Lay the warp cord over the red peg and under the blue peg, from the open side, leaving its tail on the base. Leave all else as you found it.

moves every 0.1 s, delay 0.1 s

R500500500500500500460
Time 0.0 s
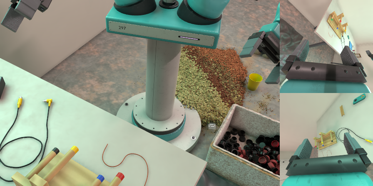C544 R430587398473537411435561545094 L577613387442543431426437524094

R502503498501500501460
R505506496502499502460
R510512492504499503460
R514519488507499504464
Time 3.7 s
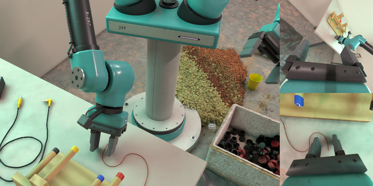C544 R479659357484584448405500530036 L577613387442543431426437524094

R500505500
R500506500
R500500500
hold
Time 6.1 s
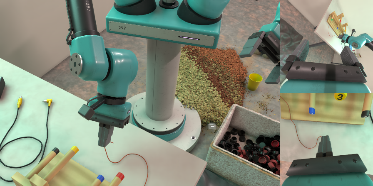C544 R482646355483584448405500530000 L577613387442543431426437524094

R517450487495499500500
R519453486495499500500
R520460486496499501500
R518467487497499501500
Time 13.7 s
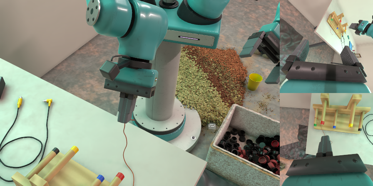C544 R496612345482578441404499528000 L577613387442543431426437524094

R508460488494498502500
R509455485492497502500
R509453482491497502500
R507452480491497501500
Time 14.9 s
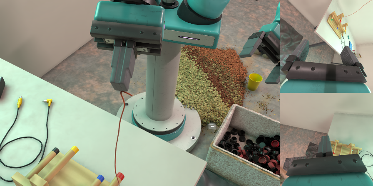C544 R495563318486548414401500516000 L577613387442543431426437524094

R474492482492499501500
R473494486493500501500
R470498492495500500500
R469500498
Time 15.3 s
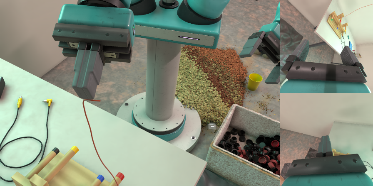C544 R484560311487539409401500514000 L577613387442543431426437524094

R467501504501500500500
R469504509504501500500
R467506515505503500500
R469507519506504499500
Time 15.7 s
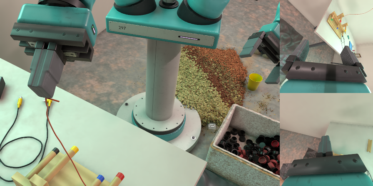C544 R470561313486541410401500516000 L577613387442543431426437524094

R472510524507505499500
R479512527508506498500
R490515529509506498500
R500519530510505498500
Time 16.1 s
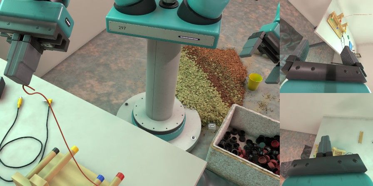C544 R460566324480550416403500523000 L577613387442543431426437524094

R512522530510504497500
R521525531510504497500
R529529528510504497500
R532533526509505498500
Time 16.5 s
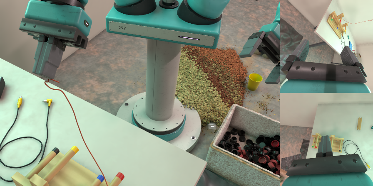C544 R466576337477562425404500529000 L577613387442543431426437524094

R533538522508504498500
R532540519508504498500
R529545515507504497500
R524546512506504497500
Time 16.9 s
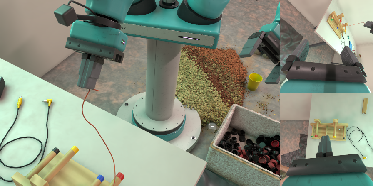C544 R480592346475571434406499535000 L577613387442543431426437524094

R519547509506505498500
R516546507505505499500
R510545506502506499500
R505543507500506500500
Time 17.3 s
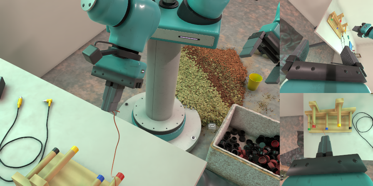C544 R488612350473576441409499542000 L577613387442543431426437524094

R498538506499506501500
R492534505497506502500
R485527504496505502500
R480520504495505503500
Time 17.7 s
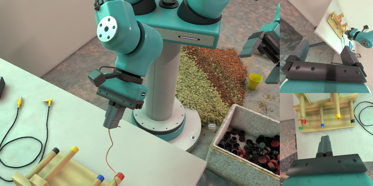C544 R486629352466574442413500550000 L577613387442543431426437524094

R474511502495506503500
R471505501495506503500
R468500501494506503500
R471497501494506504500
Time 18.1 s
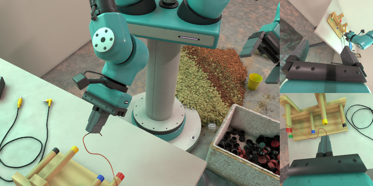C544 R474633353458568439418500557000 L577613387442543431426437524094

R477496500494505505500
R485496499495503506500
R492497500497502504500
hold
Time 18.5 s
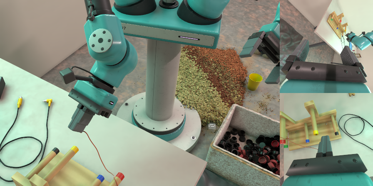C544 R465631353450560437421500562000 L577613387442543431426437524094

hold
hold
hold
hold
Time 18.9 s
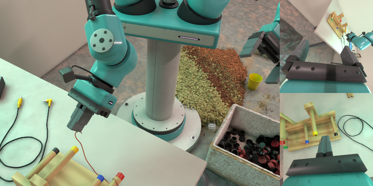C544 R465631353450559437422499562000 L577613387442543431426437524094

hold
hold
hold
hold
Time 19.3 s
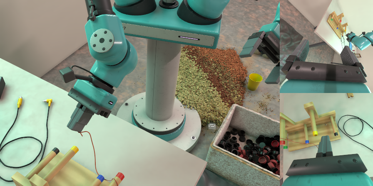C544 R465631353450559437422499562000 L577613387442543431426437524094

hold
hold
hold
hold
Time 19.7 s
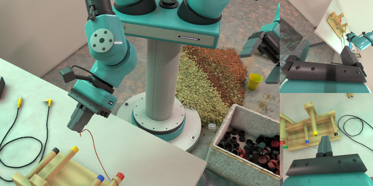C544 R465631353450559437422499562000 L577613387442543431426437524094

hold
hold
hold
hold
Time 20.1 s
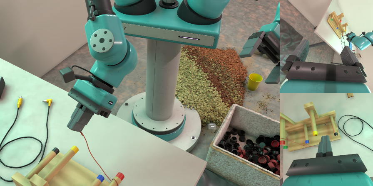C544 R465631353450559437422499562000 L577613387442543431426437524094

hold
hold
hold
hold
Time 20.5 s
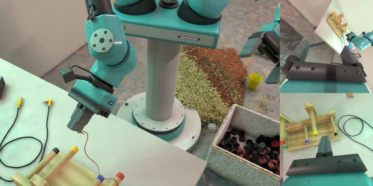C544 R465631353450559437422499562000 L577613387442543431426437524094

hold
hold
hold
hold
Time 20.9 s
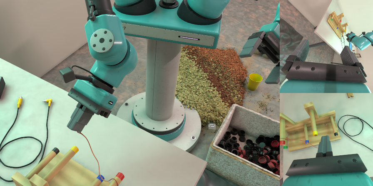C544 R465631353450559437422499562000 L577613387442543431426437524094

hold
hold
hold
hold
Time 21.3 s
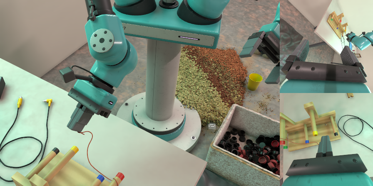C544 R465631353450559437422499562000 L577613387442543431426437524094

hold
hold
hold
hold
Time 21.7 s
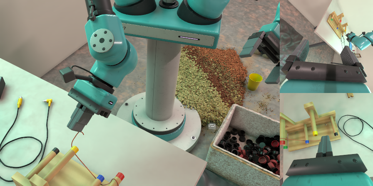C544 R465631353450559437422499562000 L577613387442543431426437524094

hold
hold
hold
hold
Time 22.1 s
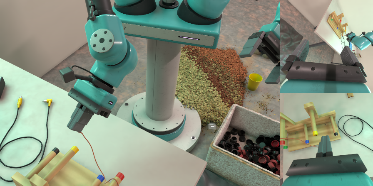C544 R465631353450559437422499562000 L577613387442543431426437524094

hold
hold
hold
hold
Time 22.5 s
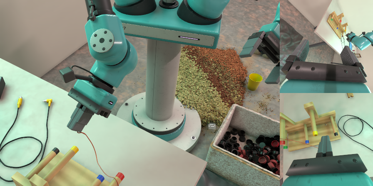C544 R465631353450559437422499562000 L577613387442543431426437524094

hold
hold
hold
hold
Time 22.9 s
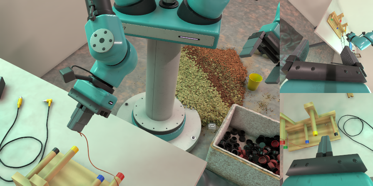C544 R465631353450559437422499562000 L577613387442543431426437524094

hold
hold
hold
hold
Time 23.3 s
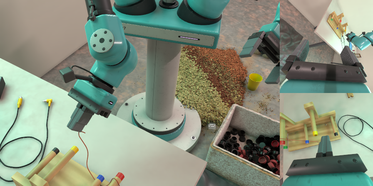C544 R465631353450559437422499562000 L577613387442543431426437524094

hold
hold
hold
hold
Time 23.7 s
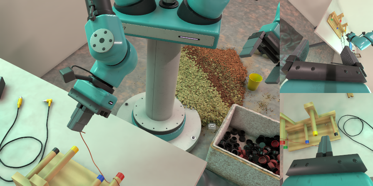C544 R465631353450559437422499562000 L577613387442543431426437524094

hold
hold
hold
hold
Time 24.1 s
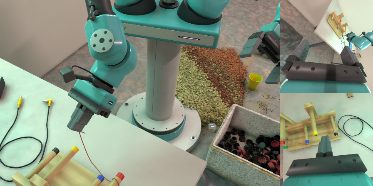C544 R465631353450559437422499562000 L577613387442543431426437524094

hold
hold
hold
hold
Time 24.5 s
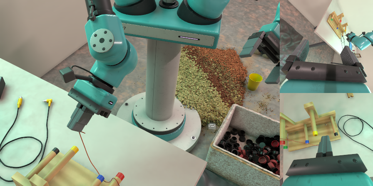C544 R465631353450559437422499562000 L577613387442543431426437524094

hold
hold
hold
hold
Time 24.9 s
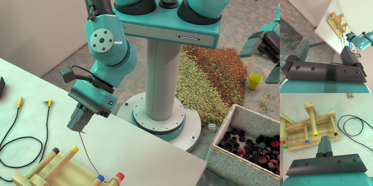C544 R465631353450559437422499562000 L577613387442543431426437524094

hold
hold
hold
hold
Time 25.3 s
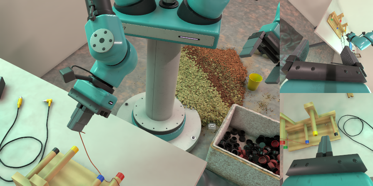C544 R465631353450559437422499562000 L577613387442543431426437524094

hold
R500502499499499501500
R499504498499498501500
R499507498499497501500
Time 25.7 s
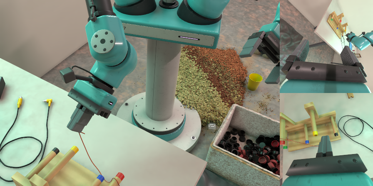C544 R465632353450558436421499561000 L577613387442543431426437524094

R497509498499496501500
R496512496500497501500
R494511494500497500500
R492510493500497499500
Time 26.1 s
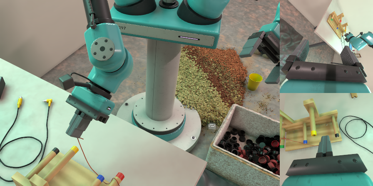C544 R464636351452557433418499558000 L577613387442543431426437524094

R490509492500497498500
R489507490500496498500
R488504489500494499500
R486502488500492500500
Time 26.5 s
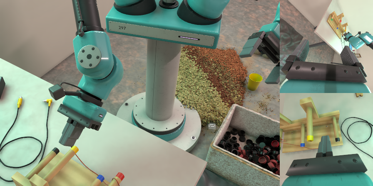C544 R459639347457558431415501553000 L577613387442543431426437524094

R485500487499492501500
R483498487499493502500
R484496486500493502500
R483496487501494501500
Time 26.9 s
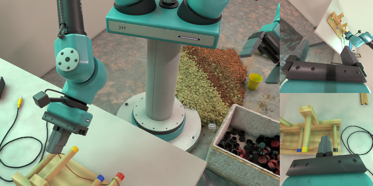C544 R453639342464557426410499543000 L577613387442543431426437524094

R484496487501496500500
R487496489501496499500
R488497491502496498500
R492497494503495498500
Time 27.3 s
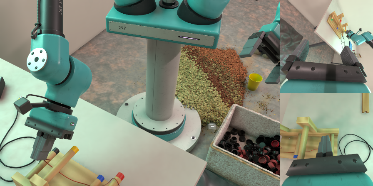C544 R447637337469559425407498537000 L577613387442543431426437524094

R495498496503495498500
R498499498501496498500
R499500499
hold
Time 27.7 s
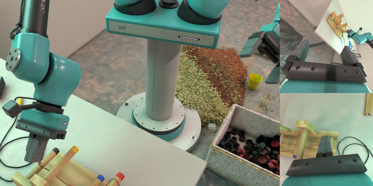C544 R445637335475562425405500531000 L577613387442543431426437524094

hold
hold
hold
hold
